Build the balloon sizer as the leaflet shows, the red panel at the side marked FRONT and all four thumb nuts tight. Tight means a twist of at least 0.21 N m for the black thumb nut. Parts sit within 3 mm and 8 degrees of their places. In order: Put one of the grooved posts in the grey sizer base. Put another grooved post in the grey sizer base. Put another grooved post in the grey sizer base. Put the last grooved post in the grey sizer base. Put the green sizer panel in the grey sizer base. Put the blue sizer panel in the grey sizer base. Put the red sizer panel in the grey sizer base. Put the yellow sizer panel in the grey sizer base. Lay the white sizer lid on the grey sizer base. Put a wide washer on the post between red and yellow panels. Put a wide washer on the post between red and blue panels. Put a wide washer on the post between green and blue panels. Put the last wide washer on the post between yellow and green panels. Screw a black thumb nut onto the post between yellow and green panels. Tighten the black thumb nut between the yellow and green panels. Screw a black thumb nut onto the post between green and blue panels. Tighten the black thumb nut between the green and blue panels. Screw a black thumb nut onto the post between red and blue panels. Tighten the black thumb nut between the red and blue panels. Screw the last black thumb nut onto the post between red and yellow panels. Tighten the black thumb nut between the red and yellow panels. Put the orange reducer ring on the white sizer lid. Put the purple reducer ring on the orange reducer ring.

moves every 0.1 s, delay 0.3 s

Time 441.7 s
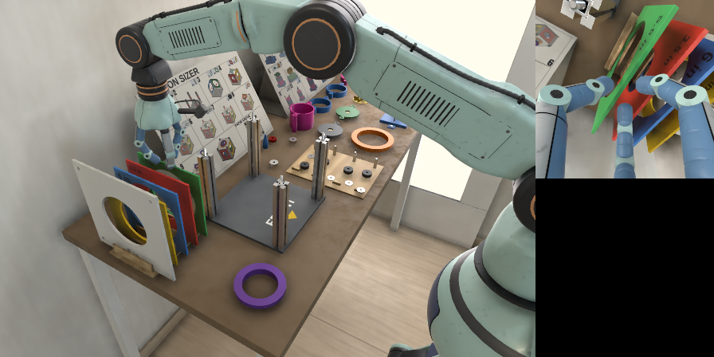C536 R442621429499600500447500415027t500478647i519511647m481511646e519544393

hold
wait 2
Rt500508499i495497500m505497500
Rt500510498
Rt500511497i495497500
Rt500511496
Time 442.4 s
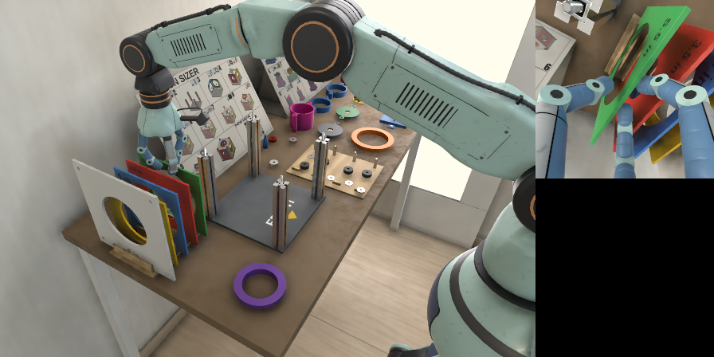C536 R442624430499600500447500415027t500479647i519511647m481511646e519544393

Rt500511496m501499500
Rt500509498m501499500
Rt500508498i498497499m502497500
Rt500509498i498495499m503494500
Rt500510496i498492498m504491498
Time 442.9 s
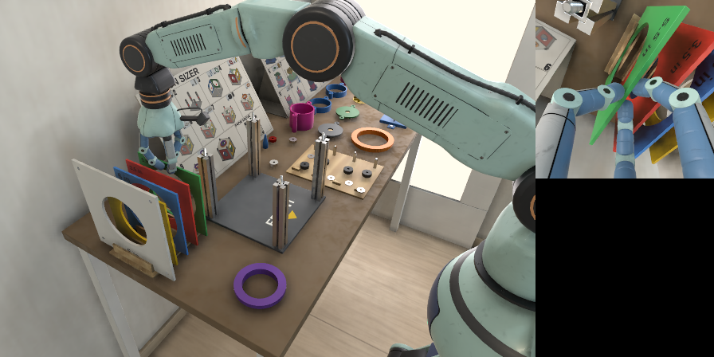C536 R442624430499600500447500415012t500492644i514510647m486510647e519544393

Ri497490497m504489497
Ri496489496m504489496
hold
R500500500
R500495500
R500488500
R501476500500502501500
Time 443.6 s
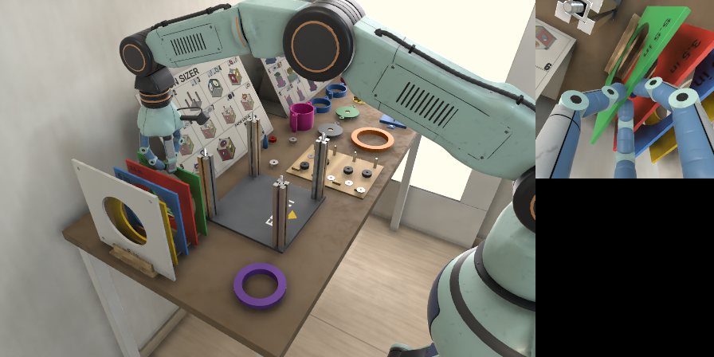C536 R442624430499600500447500415010t500493646i514509647m487509648e520544393

R504465500500505501500
R509457500500512500500
R512452500500519500500
R516449500500524500500
R518450501500527500500
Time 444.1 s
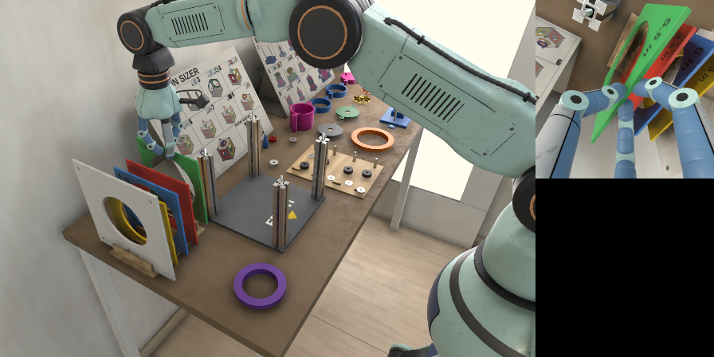C536 R443611430498600500442499418010t500493646i514509647m487509648e522539393

R517450503500530500500
R516452505500531500500
R514458511499531500500
R513466517499530501500
R515476523500530501500
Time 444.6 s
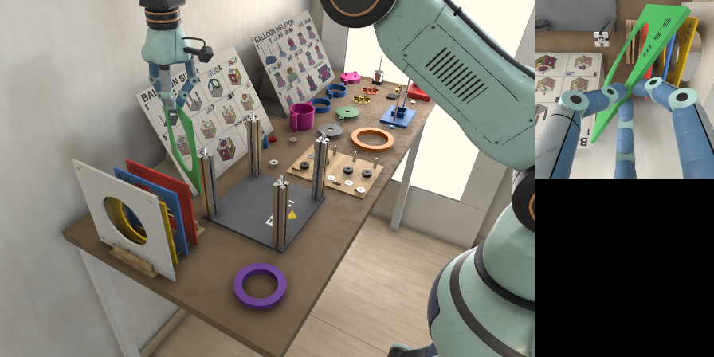C536 R452584431497600501410498457010t500493646i514509647m487509648e530525390

R519483527500531500500
R524492529499531501500
R527498531499530501500
R529501531500527501500
R528505529500522500500
